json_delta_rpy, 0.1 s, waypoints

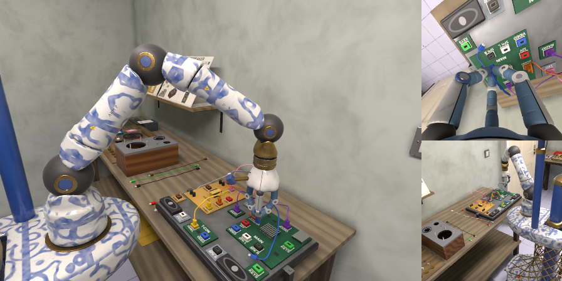R 478 -267 174, 0 0 -100, 83 55 0, 2, tips 0 -9 147, 10 3 147, -6 4 146. Base. Camera 17 -637 588, 57 75 -33, 80 -60 2

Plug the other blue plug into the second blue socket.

{"arm": {"position": {"x": -34.1, "y": 38.0, "z": -10.0}, "rotation": {"roll": 0.0, "pitch": -0.1, "yaw": 0.2}, "grip": 0.00, "thumb": {"thumb_x": 0.0, "thumb_y": 8.6, "thumb_z": -4.5}, "index": {"index_x": -5.1, "index_y": -6.6, "index_z": -4.4}, "middle": {"middle_x": 1.3, "middle_y": -1.5, "middle_z": -1.1}}, "base": {"forward": 0.2, "left": 0.1, "turn_left": 0.0}}
